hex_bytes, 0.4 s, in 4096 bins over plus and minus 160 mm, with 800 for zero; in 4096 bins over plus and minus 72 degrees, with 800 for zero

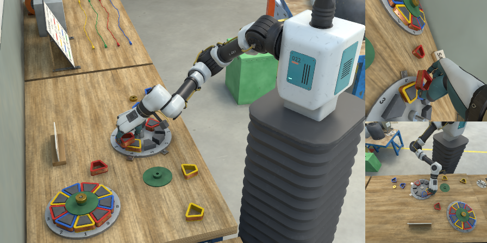R -212 1014 1364, -19 92 35, -88 0 -48, 31, tips 16 15 124, 14 77 125, 6 45 63, -10 42 56, -22 42 51. Base. Camera 1093, 0 57 82, 100 0 0

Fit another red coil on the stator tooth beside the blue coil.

436774A6492D7FAA91D547E9807800800800800800800800800800800800800800800800800
